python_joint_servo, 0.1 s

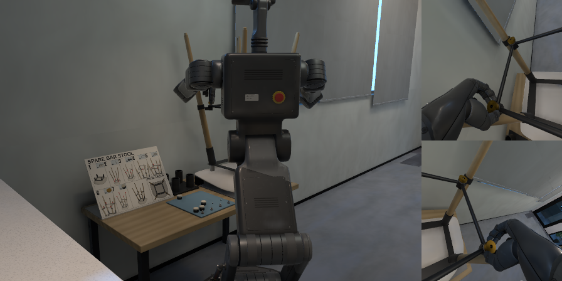R joints 66 18 -38 72 24 -91 36, 653 -200 1047, -1 -3 -100, 98 -21 0, 20, tips 15 32 123, 23 66 125, 6 68 125, -10 40 63, -21 39 57. L joints 73 14 -45 58 36 -79 21, 684 142 1047, -1 4 -100, -99 11 1, 20, tips 17 -31 123, 24 -65 124, 5 -67 124, -10 -40 61, -21 -40 55. Torso joints 344. Base. Camera -1428 278 1266, 98 -6 -21, -6 -100 0
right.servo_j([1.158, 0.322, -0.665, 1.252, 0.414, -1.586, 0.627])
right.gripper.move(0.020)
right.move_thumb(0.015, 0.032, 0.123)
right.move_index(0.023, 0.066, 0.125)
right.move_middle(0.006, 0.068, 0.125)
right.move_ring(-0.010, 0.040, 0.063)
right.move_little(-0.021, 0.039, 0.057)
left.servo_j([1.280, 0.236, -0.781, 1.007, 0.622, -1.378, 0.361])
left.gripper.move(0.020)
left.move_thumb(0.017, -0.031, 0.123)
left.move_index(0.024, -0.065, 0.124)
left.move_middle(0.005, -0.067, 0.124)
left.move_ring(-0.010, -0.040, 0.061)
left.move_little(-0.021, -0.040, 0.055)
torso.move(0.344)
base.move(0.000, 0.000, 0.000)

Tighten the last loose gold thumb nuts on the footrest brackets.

right.servo_j([1.205, 0.209, -0.700, 1.135, 0.185, -1.756, 1.004])
right.gripper.move(0.005)
right.move_thumb(0.018, 0.051, 0.116)
right.move_index(0.022, 0.056, 0.122)
right.move_middle(0.005, 0.056, 0.120)
right.move_ring(-0.010, 0.040, 0.061)
right.move_little(-0.020, 0.039, 0.056)
left.servo_j([1.327, 0.259, -0.767, 0.862, 0.952, -1.293, -0.189])
left.gripper.move(0.005)
left.move_thumb(0.017, -0.049, 0.117)
left.move_index(0.022, -0.057, 0.122)
left.move_middle(0.005, -0.058, 0.121)
left.move_ring(-0.010, -0.041, 0.060)
left.move_little(-0.021, -0.041, 0.054)
